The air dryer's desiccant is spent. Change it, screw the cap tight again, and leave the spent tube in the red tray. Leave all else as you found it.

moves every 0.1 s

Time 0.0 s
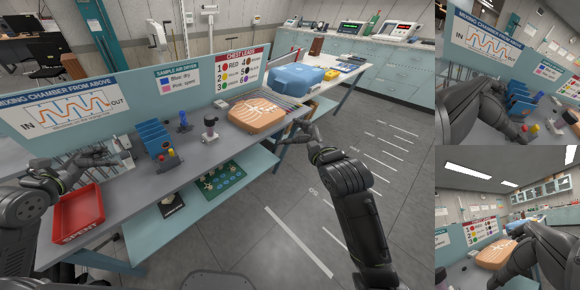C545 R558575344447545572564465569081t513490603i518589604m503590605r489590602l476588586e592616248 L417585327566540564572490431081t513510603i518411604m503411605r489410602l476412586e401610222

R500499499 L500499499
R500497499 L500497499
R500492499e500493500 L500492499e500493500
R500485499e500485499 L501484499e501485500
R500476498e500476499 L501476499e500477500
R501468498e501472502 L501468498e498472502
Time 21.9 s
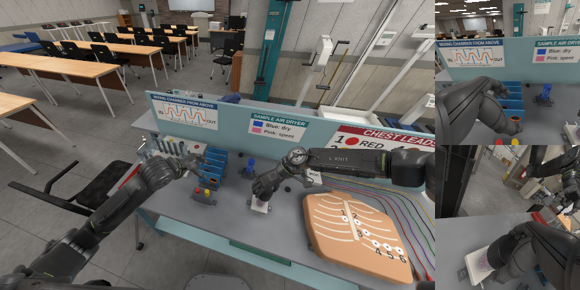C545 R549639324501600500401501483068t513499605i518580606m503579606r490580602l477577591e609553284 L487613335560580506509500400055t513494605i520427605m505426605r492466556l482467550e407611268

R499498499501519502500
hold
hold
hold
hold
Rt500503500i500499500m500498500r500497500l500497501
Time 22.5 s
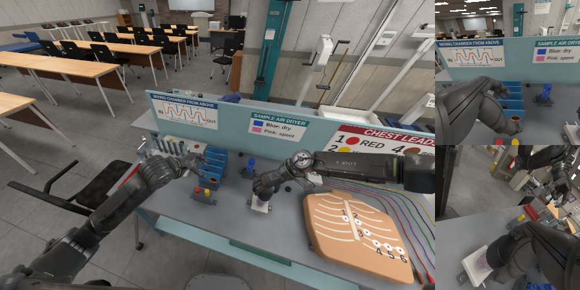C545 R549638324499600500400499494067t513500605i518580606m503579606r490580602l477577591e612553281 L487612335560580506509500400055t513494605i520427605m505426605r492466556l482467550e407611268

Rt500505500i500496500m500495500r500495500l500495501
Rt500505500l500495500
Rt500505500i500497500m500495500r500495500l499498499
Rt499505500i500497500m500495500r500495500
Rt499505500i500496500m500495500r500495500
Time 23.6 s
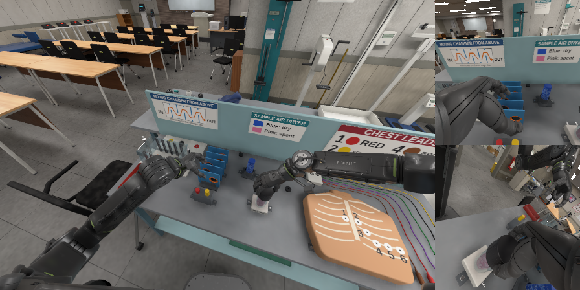C545 R549638324500600500400500494050t512509605i518572606m503571605r490566602l477568592e612553281 L487612335560580506509500400055t513494605i520427605m505426605r492466556l482467550e407611268

R499500499500499500500t502524496
R499500499500493499500t502524495i500485498m501490498r500499500l500498500
R499499499500483499500
R499499499500464499500t501524495
R499499499500446500500i499486499
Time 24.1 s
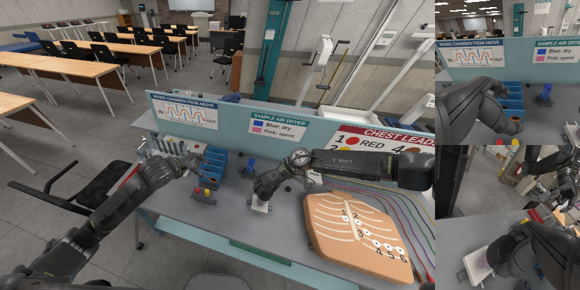C545 R550638324500600500402500479048t513511605i518572605m503571605r490566602l477567591e610554283 L487612335560580506509500400055t513494605i520427605m505426605r492466556l482467550e407611268

R499499498500433500500
R499499498500427500500
R499499498500425500500e450500538
R499499498499425500500e443486538
R499499498499424499500e437474536 Le500500500
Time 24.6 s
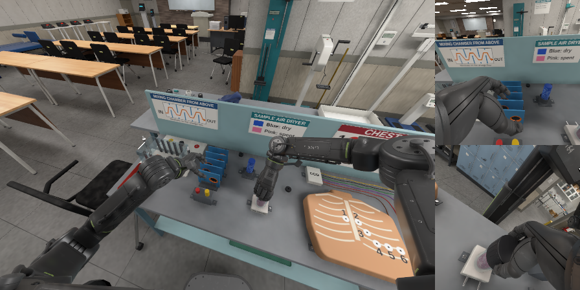C545 R549638323499600501460500409048t512510604i517571605m503570605r490566602l477567591e594555296 L487612334560580506509500400055t513494605i520427605m505426605r492466556l482467550e407611268

R499499498500424499500e436468531
R500499498500424499500e442469523
R501499498500424499500t501526495i500488499m500493499
R501499499500424499500
R501499499500424499500e468477506
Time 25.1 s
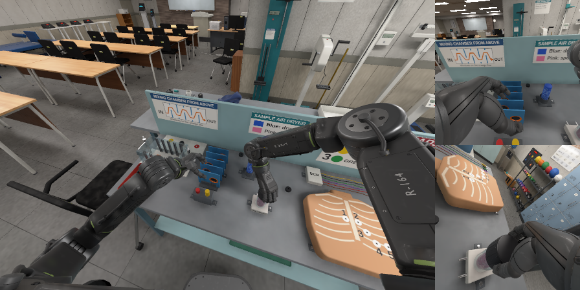C545 R549638323499600500556501417048t513510605i518571605m503570605r490566602l477567591e575545305 L487612334560580506509500400055t513494605i520427605m505426605r492466556l482467550e408611268

R501499499500424499500
R501499499501424499500
R501499498500424499500e492479498
R501499498500424500500e510486495
R501499498500424500500e520490493
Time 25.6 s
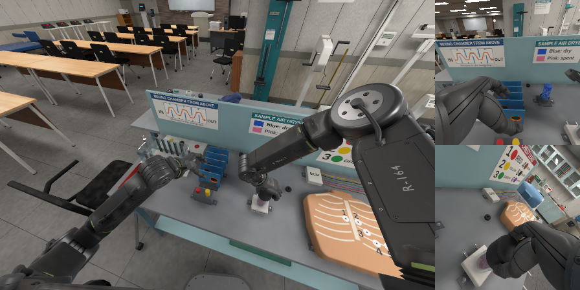C545 R550638324500600500600500506048t512510604i518571605m502570605r490566602l477567591e569536305 L488612335560580506509500400055t513494605i520427605m505426605r492466556l482467550e408611268

R501499498500424500500e535497490
R501499498500424500500e552506484
R500499499500425501500e567512476
R500499499500425501500e579518465
R500499499501426501500e579518457
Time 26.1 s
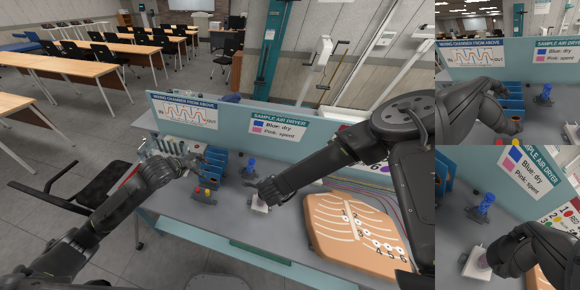C545 R549638324500600498547501588048t512510604i518571605m502570605r490566602l477567591e588538299 L487612335560580506509500400055t513494605i520427605m505426605r492466556l482467550e408611268

R501499498502435501500e569519455
R501499498502446501500e554516459
R500499499501465500500e536511471
R500499499501481500500
hold
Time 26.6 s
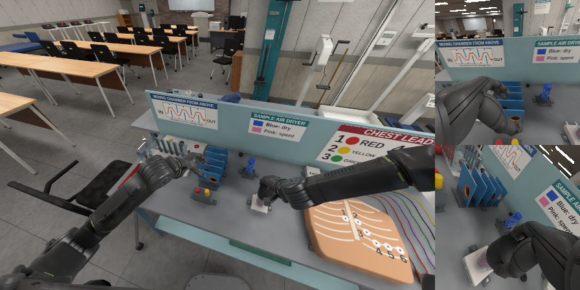C545 R549638324501600500482500598048t512510605i518571605m502571605r490566602l477567591e607543285 L487612335560580506509500400055t513494605i520427605m505426605r492466556l482467550e407611268

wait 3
Rt501519497i499490499m501493499
Rt500506500i500497500m500498500
Rt500499500i500501500m500501500r500501500l500501500
Rt500499500i500501500m500501500r500502500l500502500
Rt500499500i500502500m500502500r500503500l500503500
Rt500498500i500502500m500502500r500503500l500503500
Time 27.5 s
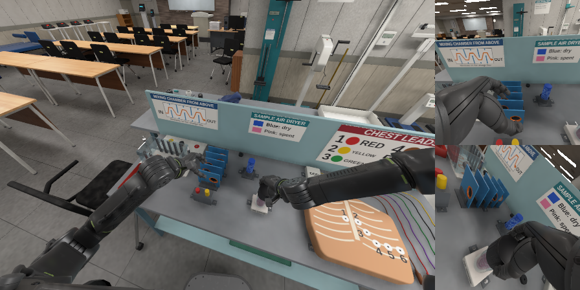C545 R549638324500600500480500598053t512508605i518573605m502572605r490568602l477569591e608543284 L487612335560580506509500400055t513494605i520427605m505426605r492466556l482467550e408611268

Rt500494500i500505500m500505500r500507500l500506500
Rt501491500i500507500m501507500r500511500l500509499
Rt501493500i500504500m501505500
hold
R500499499500501500500l500502499
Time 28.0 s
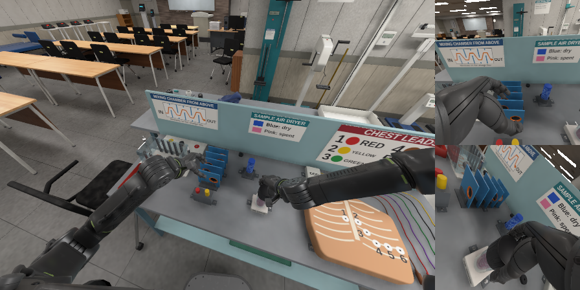C545 R549638324500600500480500598068t513499605i518579605m503579605r490579602l477579590e608543284 L487612335560580506509500400055t513494605i520427605m505426605r492466556l482467550e408611268

R500499499500507500500t500501500e501506500
R499499499500517501500t500501500e502516500
R499500499500536501500e500534504
R500500499500554500500
R500501498499566500500e465521532
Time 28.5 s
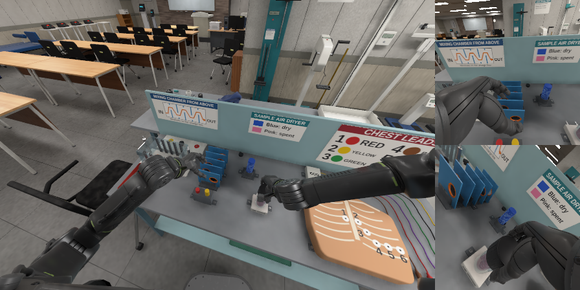C545 R549637324499600500511500599067t513500605i518579605m503579605r490579602l477578591e607551286 L487612335560580506509500400055t513494605i520427605m505426605r492466556l482467550e407611269

R499500498499572500500e435486549 Le500498500
R499499498500575499500e419466552
R500498499501576497500e415460545
R502496500501577496500e421464532
R501496500501577497500e436474521
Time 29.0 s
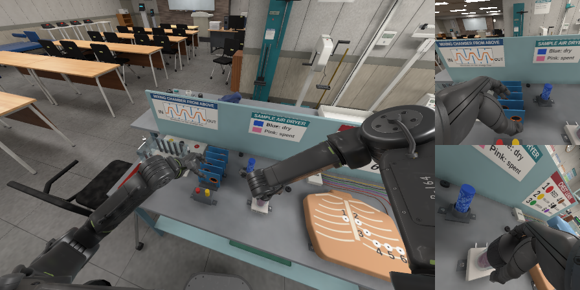C545 R549639323499600499589502546067t513500605i518579605m503579605r490579602l477578591e582543302 L487612335560580506509500400055t513494605i520427605m505426605r492466556l482467550e408611268

R501496500501577498500e451484513
R500497500501577499500e470498508
R499498500501577500500
R499499500500576500500e503514501
R499499500500576500500
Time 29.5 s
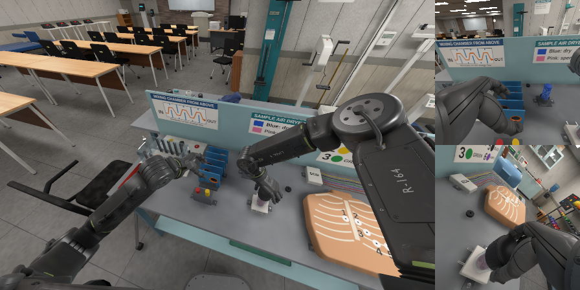C545 R550638323500600500585500447067t513500605i518579605m503579605r490579602l477578591e571542305 L487612335560580506509500400055t513494605i520427605m505426605r492466556l482467550e408611268

R500499500500576500500
R500499499500576500500e527515493
R501499499500576500500
R501499499500575501500
R501499500500575501500e547511480
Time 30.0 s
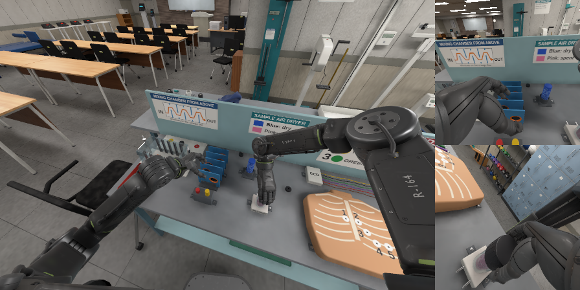C545 R549638323500600500500500400067t513500605i518579605m503579605r490579602l477578591e581547303 L487612335560580506509500400055t513494605i520427605m505426605r492466556l482467550e408611268

R501499500500576501500e557516471 Le501500500
R501500500500576500500e563521462 Le501500500
R502500499500576500500e563519455
R502499499500575501500
R501498499501566501500
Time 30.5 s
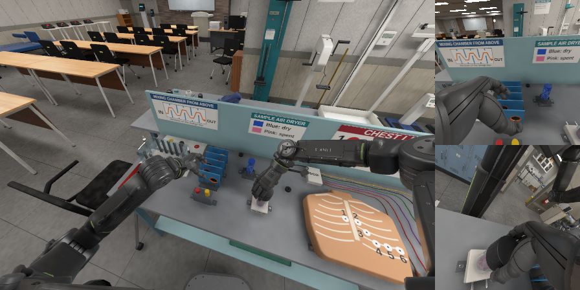C545 R549638323501600500421501439067t513500605i518579605m503579605r490579602l477578591e603553289 L487612335560580506509500400055t513494605i520427605m505426605r492466556l482467550e407611268

R500498499501554501500e532500468
R500498500501535501500
hold
R499498500501508501500
hold
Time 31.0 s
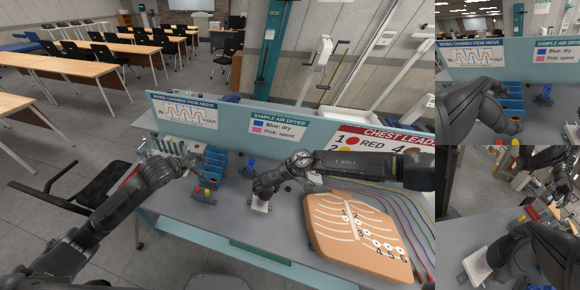C545 R549638324500600500400500493067t513500605i518579605m503579605r490579602l477578591e611552281 L487612335560580506509500400055t513494605i520427605m505426605r492466556l482467550e408611268

hold
hold
Rt500502500i500498500m500497500r500497500l500497501
Rt500504500i500495500m500495500r500495500l500495501
Rt500504500m500495500l499495501
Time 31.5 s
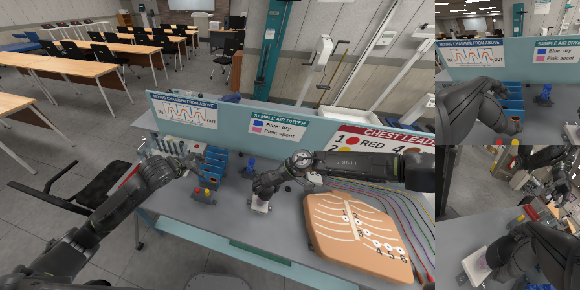C545 R549637324500600500400500494063t513501605i518577605m503577605r490577602l478574592e612552281 L487612335560580506509500400055t513494605i520427605m505426605r492466556l482467550e408611268

Rt500504500i500495500m500495500r500495500l499497500
Rt500504500i500495500m500495500r500495500l499500499
Rt500504500i500495500m500495500r500495500l499502498
Rt500504500i500495500m500495500r500495500
Rt500499500i499500500m500498500r500495500
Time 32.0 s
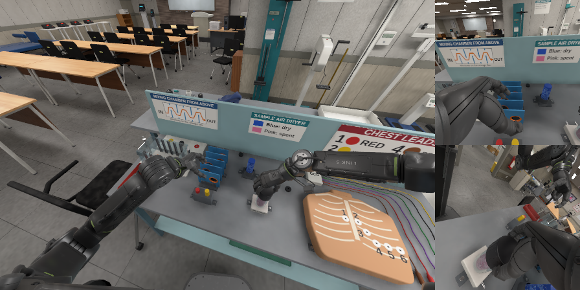C545 R549637324500600500400500494052t513506605i518571605m503570605r490569602l477570592e612552281 L487612335560580506509500400055t513494605i520427605m505426605r492466556l482467550e408611268

Rt500508500i500496500l500497499
Rt501518498i500491499m500496499
R500500499500499500500t501526496i500487499m500494499
R500500498500492500500
R499499498500482500500t502525495i499485498m500491498r500497500l500497500
